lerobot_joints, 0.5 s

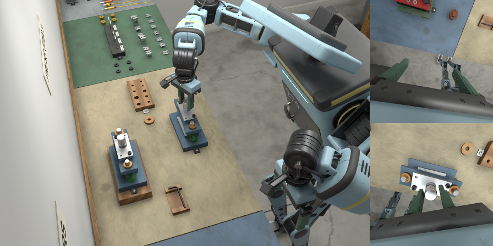R joints 126 46 -102 110 -79 86 -144, 457 -212 1037, 0 0 -100, 45 -89 0, 37. L joints 146 72 -92 109 112 -115 42, 376 398 1205, 0 0 -100, 0 -100 0, 110. Torso joints 458. Base. Camera 747 845 2060, -18 -67 -72, -95 29 -4
{"right_j1.pos": 126.4, "right_j2.pos": 46.1, "right_j3.pos": -101.6, "right_j4.pos": 110.3, "right_j5.pos": -79.5, "right_j6.pos": 86.4, "right_j7.pos": -144.4, "right_grip.pos": 34, "left_j1.pos": 145.6, "left_j2.pos": 71.9, "left_j3.pos": -92.4, "left_j4.pos": 108.8, "left_j5.pos": 112.1, "left_j6.pos": -115.4, "left_j7.pos": 41.8, "left_grip.pos": 100, "t1.pos": 457.5, "forward.pos": 0.0, "left.pos": 0.0, "turn_left.pos": 0.0}

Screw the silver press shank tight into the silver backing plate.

{"right_j1.pos": 124.7, "right_j2.pos": 46.4, "right_j3.pos": -99.6, "right_j4.pos": 110.2, "right_j5.pos": -80.3, "right_j6.pos": 87.5, "right_j7.pos": -166.2, "right_grip.pos": 34, "left_j1.pos": 145.5, "left_j2.pos": 71.9, "left_j3.pos": -92.4, "left_j4.pos": 108.8, "left_j5.pos": 112.0, "left_j6.pos": -115.4, "left_j7.pos": 41.8, "left_grip.pos": 100, "t1.pos": 457.6, "forward.pos": 0.1, "left.pos": -0.1, "turn_left.pos": 0.0}
